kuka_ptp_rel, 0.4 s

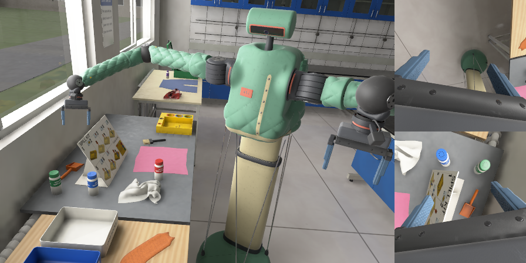R joints 82 101 -95 96 -72 61 -71, 549 -817 361, 30 24 -92, 83 -54 13, 110. L joints 109 71 -96 112 100 -99 42, 676 439 611, 1 0 -100, 0 -100 0, 110. Torso joints 937. Base. Camera 1425 375 978, -80 -43 -42, -50 86 8

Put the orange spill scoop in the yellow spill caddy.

R: PTP_REL {A1 -1.58, A2 1.25, A3 -4.16, A4 -11.45, A5 12.18, A6 -1.58, A7 3.02}
L: PTP_REL {A1 -0.06, A2 -0.07, A3 -0.04, A4 -0.15, A5 -0.03, A6 0.05, A7 -0.09}
